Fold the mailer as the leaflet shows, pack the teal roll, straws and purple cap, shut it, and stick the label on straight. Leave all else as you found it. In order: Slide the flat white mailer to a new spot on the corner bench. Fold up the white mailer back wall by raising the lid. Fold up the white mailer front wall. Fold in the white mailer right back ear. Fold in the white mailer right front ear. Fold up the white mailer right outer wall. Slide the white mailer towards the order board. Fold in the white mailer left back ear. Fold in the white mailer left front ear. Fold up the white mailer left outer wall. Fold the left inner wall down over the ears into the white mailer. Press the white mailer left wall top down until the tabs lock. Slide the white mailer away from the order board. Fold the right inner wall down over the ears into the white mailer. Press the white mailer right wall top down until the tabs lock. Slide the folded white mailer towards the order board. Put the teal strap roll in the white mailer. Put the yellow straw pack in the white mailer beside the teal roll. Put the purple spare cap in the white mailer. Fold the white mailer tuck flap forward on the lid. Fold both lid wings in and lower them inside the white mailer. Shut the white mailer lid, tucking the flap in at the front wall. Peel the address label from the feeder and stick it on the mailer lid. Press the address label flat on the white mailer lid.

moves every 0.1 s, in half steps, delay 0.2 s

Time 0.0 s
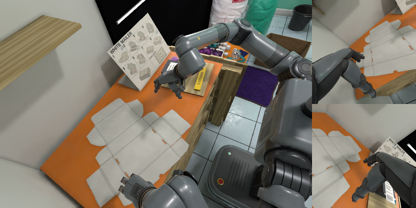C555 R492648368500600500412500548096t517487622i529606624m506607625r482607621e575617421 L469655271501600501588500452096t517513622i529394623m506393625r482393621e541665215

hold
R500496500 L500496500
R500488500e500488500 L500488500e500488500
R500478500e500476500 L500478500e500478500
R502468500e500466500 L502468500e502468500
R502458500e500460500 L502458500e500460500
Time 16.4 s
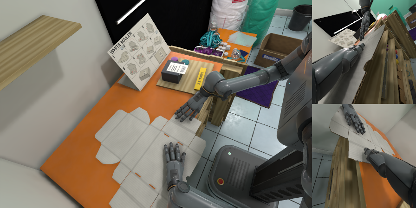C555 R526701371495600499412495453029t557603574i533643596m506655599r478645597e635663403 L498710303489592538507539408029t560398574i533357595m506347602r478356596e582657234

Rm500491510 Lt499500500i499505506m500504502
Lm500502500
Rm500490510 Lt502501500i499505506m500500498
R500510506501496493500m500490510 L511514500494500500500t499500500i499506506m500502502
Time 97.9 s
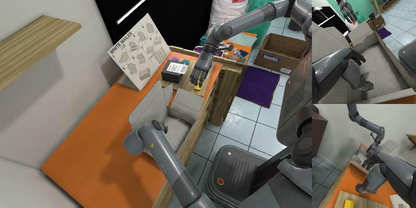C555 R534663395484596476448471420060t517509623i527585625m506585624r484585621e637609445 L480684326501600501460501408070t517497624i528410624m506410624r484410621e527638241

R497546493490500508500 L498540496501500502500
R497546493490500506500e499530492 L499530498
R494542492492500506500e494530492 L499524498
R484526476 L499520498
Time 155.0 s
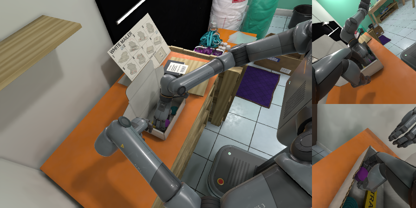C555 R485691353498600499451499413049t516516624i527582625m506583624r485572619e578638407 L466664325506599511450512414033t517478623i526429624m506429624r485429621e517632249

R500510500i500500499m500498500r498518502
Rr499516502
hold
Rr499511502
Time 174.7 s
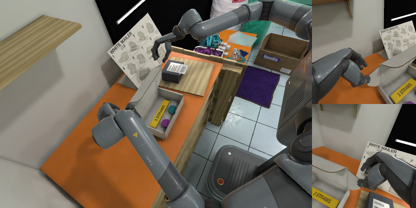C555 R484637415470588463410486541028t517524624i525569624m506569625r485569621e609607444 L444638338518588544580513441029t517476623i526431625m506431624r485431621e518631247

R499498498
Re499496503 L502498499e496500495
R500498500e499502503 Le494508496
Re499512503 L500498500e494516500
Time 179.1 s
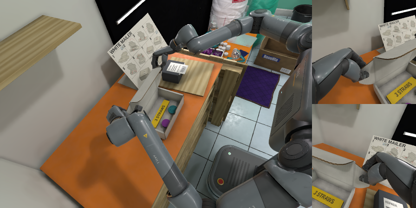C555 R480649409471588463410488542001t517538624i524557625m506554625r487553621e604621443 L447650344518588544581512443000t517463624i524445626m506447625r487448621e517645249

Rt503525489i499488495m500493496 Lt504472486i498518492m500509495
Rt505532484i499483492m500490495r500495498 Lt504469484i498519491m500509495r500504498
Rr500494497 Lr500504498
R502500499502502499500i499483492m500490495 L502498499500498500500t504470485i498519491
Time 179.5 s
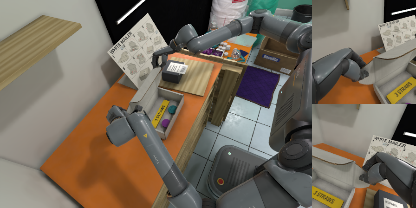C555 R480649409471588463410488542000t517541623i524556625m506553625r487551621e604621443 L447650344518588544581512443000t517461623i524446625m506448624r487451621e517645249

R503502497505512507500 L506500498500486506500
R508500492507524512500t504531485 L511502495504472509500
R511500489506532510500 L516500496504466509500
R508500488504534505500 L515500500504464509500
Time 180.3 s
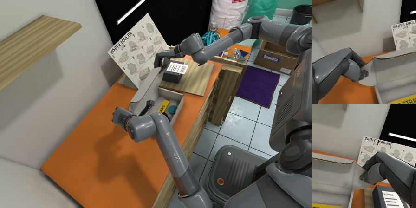C555 R482649407456587478429481567000t516541623i524556624m506553625r487551621e601628440 L449650343495587549595520475000t516460623i524446625m506448624r487450621e524653247

R504500483490534496500 L516502508503464490500
R504500483487534495500 L515502509504464488500r500506497
R503500481485532495500 L515500509505464485500
R501500482483532496500 L516500508507466484500
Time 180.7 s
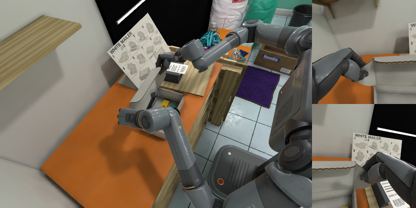C555 R483649405453587484448487584000t516541623i524556625m506553625r487551621e595631437 L452650343486587547599515502000t516460623i524446625m506448624r487450621e524656252

R501500482481530497500e467504479 L515500509507468484500
R501500480482530499500 L513502512508468484500
R499502481483530501500 L513502512510468483500
R499502481481530501500 L513502512513468484500
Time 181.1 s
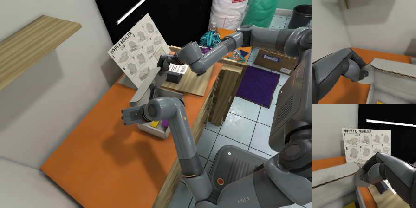C555 R484649402452586485469499595000t516541623i524556625m506553625r487550621e588632432 L455650344483587547596504527000t516460623i524446625m506448624r487451621e523658261

R499502481479530502500i499482492r500497499 L512502514514468486500
R497502482477528503500 L512502514515470485500
R497502482473524507500 L512502514519472483500t506470485r500502499
R497504482470520510500 L511504517523476482500
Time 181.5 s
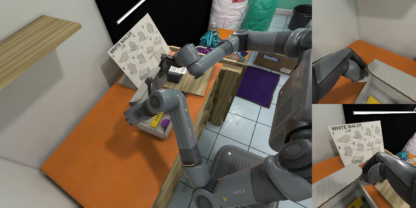C555 R484649400447584486492512599000t517541624i524556625m506554625r487549620e583636427 L457650345480584550586491550000t517461623i524446625m506448624r487452620e523661269

R494504481469516515500 L511504517525480483500e510512529
R495506476471514518500e510526492 L512506519530484483500
R501514471478508526500 L518512518534488493500
R510520468488504533500 L526518515536494503500
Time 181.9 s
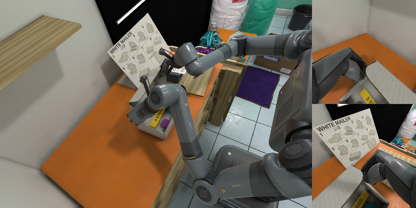C555 R483649398438577482507529595000t517540624i524556625m506556625r487552621e584640424 L458650347477578558573474563000t517462623i524445625m506446624r487450621e525663275

R521524467497498536500 L534524510532500515500t504469486m500514494
R525528466503492538500e557552502 L538528504527504524500
R523530467505490539500e564560493 L540532503522508528500
R521532467505490539500e566564486 L538534504523510529500t504470486i498522490m500516493r501508496
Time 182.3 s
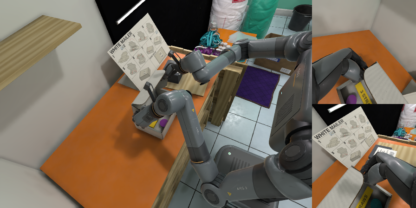C555 R487652396423563487507529595002t517538624i524556625m506557625r487553622e592648425 L462652346466563570570468563002t518462623i524444625m506443626r487448622e537672268

R519534468504490537500e566560482 L536534504523510529500
R519534468504488537500e567556479 L535536505523510529500
R518536471507488538500e569550478 L533538506521510530500
R518536471509488537500e566544477 L532540504519510531500
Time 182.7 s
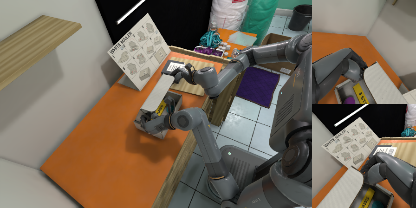C555 R493657393410544493501518598002t516539624i524557625m506558625r487553622e604660422 L468657343452544576577479560002t518462623i524443625m506443626r487448621e554677255

R517538473512488534500e562538477 L529542503517510532500t504469485m500515493r500505498
R517538478514486529500e559534476 L525542503514512533500e587506490
R516530487517486519500e552522485 L518536497503514529500e580506504
R513522495517486510500e540508498 L511526495496512521500e560504508
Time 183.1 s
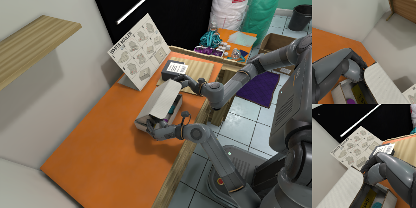C555 R498664391403523497498504600001t516539624i524557625m506558625r487553622e616669415 L473664340444523579580493559002t518461623i524443626m506443626r487448621e573679250

R507514497510486504500e526500506 L504516498496510512500e530500505
hold
hold
hold
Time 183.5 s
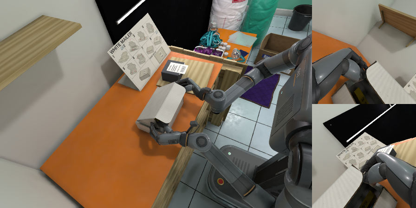C555 R500666390401516497496493600002t518538624i524557625m506557625r487551621e620671414 L475667339443516581582506556001t519461623i524444625m506444626r487449621e582680252

Rt501518493i499490496m500493497r500498499 Lt501475490i499518493m500511496
Rt500499500i500499500m500499500r500499500 Lt500480492i499515494m500510496r500503499
R499508498497490499500i500501500m500501500r500501500 Lt499483494i499513495m500509496r500502499
Rt500500499i500502500m500502500r500502500 L497508503t499485495i499512496m500508497
Rt500501499i500502500m500503500r500503500 Lt499487496i499511496m500507497
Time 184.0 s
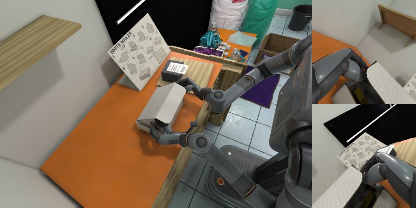C555 R500667390401516496495493600005t518535625i524557625m506557625r487551621e621671414 L475667339444516581582506556002t519462623i524444626m506444626r487449621e582680252

R497504499t500500499i500502500m500503500r500503500 Lt499488496i499510496r500502499
Rt499493500i501508500m500509500r499511500 Lt499488497i499509497r500501500
Rt499488499i501511499m500509499r499515500 Lt499489497m500506498
Rt499492500i501510499 Lm500505498
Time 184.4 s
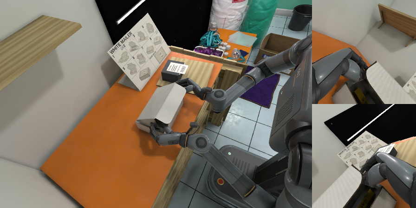C555 R500667390402516493492494600010t518534624i525561625m506560625r487555621e622670415 L475667339444516582583506556003t518463624i524444626m506444626r487449621e582680251

Ri500504500r499506500 Lt499490497r500502499
Ri500499500r500501500 Li499507497
Ri500497500 Lt499491497
hold
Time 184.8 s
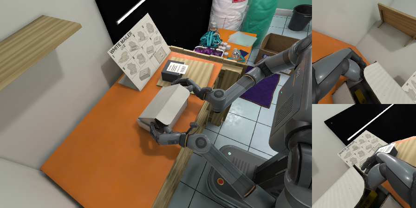C555 R500667390402517493492494599028t517525624i526571624m506568624r485569621e622670415 L475668339445516582584506555001t517463624i524444625m506446626r487449621e581679251

hold
R521496493503502497500e521510489
R544494486504502494500e544518475
R559498480t500501500e563524463
R563500485502500499500e570518469
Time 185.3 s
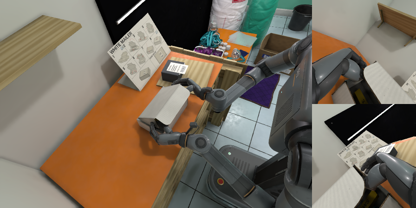C555 R503667389402518494492493599027t517525624i525568624m506569624r486568621e626672413 L475668339445516582584506554001t517463624i524444625m506446626r487449621e581679251

R563500522e587504479
R556496561502498499500e599490488
R536492578510494492500e582478505 Lt500489497i500502500m500503499
R514488572518486486500t499514498e552470526 Lt501487497i500502500
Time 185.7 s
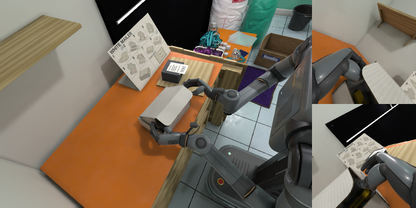C555 R516667389402520493492492599037t518514625i525568624m506569624r486568621e644674407 L476667340446515583584506554002t517467625i524449623m506449624r487450621e581679251

R488486550523480482500t500504499e517468543 Lt501491497i500505498
R477486540524480479500t500501500e497462555 Lm500503498
R475484534524480479500t500499500 Lt500491497
R475484534524478479500
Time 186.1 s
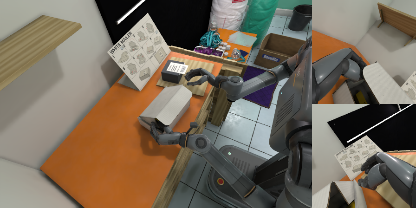C555 R518665403406532486479480596025t517527623i525568624m506569624r486568621e650666416 L475668339446516582584506554000t517464624i524448624m506448625r487450621e581679251

R476484536527478480500
R477484533527480480500
R476484531524480479500e478430561
R477482529524480479500e477424559
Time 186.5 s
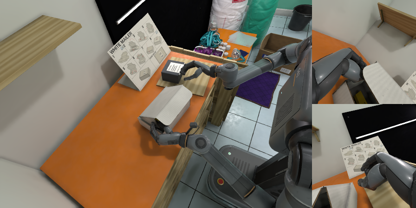C555 R513662410415549480461468586026t517526623i525568624m506569624r486568621e647655429 L475668339446516582584506554000t517465624i524448624m506449624r487450621e581679251

R482482518524480479500e477424550
R487482505524480479500
R492478492524480479500
R496476484526480479500
